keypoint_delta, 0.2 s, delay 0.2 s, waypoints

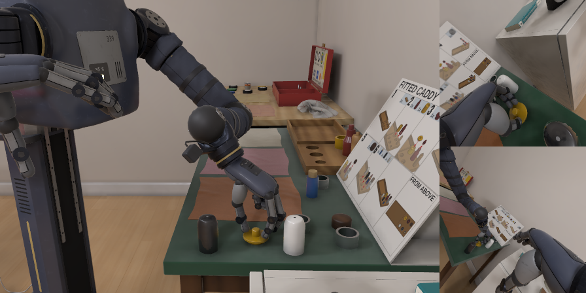R -182 118 445, 43 87 25, 75 -50 43, 96, tips 15 -12 123, 21 106 124, 4 106 125, -13 107 122, -28 104 102. L 60 373 675, 0 100 0, -92 0 40, 27, tips 15 -26 125, 24 -68 125, 6 -68 126, -10 -40 66, -21 -39 60. Base. Camera 1150, -1 29 96, 100 3 0

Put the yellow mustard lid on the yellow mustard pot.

R500500501500500499500500498 L500499500514500494486500506t500491500i500508500m500510499r500500499l500500500 B500500500
